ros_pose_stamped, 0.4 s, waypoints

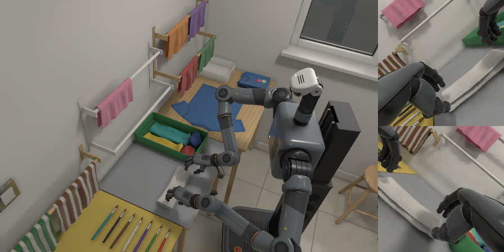R 487 10 71, 41 -6 -91, 90 -14 41, 33, tips 17 22 124, 26 72 124, 6 72 124, -15 73 121. L 539 196 70, 38 -18 -91, -82 39 -42, 34, tips 17 -22 124, 26 -72 125, 6 -72 124, -15 -72 121. Base. Camera 465 1039 1346, 4 -73 -68, -99 -12 7
right_pose: {position: {x: 0.4869, y: 0.0101, z: 0.0712}, orientation: {x: 0.741, y: 0.638, z: 0.137, w: 0.159}}
right_gripper: {position: 0.0331}
right_thumb: {thumb_x: 0.0166, thumb_y: 0.0221, thumb_z: 0.1235}
right_index: {index_x: 0.0258, index_y: 0.0716, index_z: 0.1243}
right_middle: {middle_x: 0.0056, middle_y: 0.0718, middle_z: 0.1243}
right_ring: {ring_x: -0.0149, ring_y: 0.0726, ring_z: 0.1212}
left_pose: {position: {x: 0.5394, y: 0.1957, z: 0.0698}, orientation: {x: -0.523, y: 0.825, z: -0.184, w: 0.113}}
left_gripper: {position: 0.0336}
left_thumb: {thumb_x: 0.0169, thumb_y: -0.0219, thumb_z: 0.1235}
left_index: {index_x: 0.0258, index_y: -0.0722, index_z: 0.1247}
left_middle: {middle_x: 0.0056, middle_y: -0.0716, middle_z: 0.1244}
left_ring: {ring_x: -0.0149, ring_y: -0.0725, ring_z: 0.1209}
base: {forward: 0.0000, left: 0.0000, turn_left: 0.000}

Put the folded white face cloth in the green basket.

right_pose: {position: {x: 0.4870, y: 0.0102, z: 0.0715}, orientation: {x: 0.744, y: 0.635, z: 0.133, w: 0.158}}
right_gripper: {position: 0.0357}
right_thumb: {thumb_x: 0.0166, thumb_y: 0.0204, thumb_z: 0.1235}
right_index: {index_x: 0.0263, index_y: 0.0726, index_z: 0.1243}
right_middle: {middle_x: 0.0056, middle_y: 0.0728, middle_z: 0.1243}
right_ring: {ring_x: -0.0153, ring_y: 0.0737, ring_z: 0.1211}
left_pose: {position: {x: 0.5387, y: 0.1958, z: 0.0705}, orientation: {x: -0.517, y: 0.831, z: -0.179, w: 0.107}}
left_gripper: {position: 0.0360}
left_thumb: {thumb_x: 0.0169, thumb_y: -0.0203, thumb_z: 0.1235}
left_index: {index_x: 0.0263, index_y: -0.0733, index_z: 0.1247}
left_middle: {middle_x: 0.0056, middle_y: -0.0726, middle_z: 0.1244}
left_ring: {ring_x: -0.0153, ring_y: -0.0735, ring_z: 0.1209}
base: {forward: 0.0000, left: 0.0001, turn_left: 0.000}
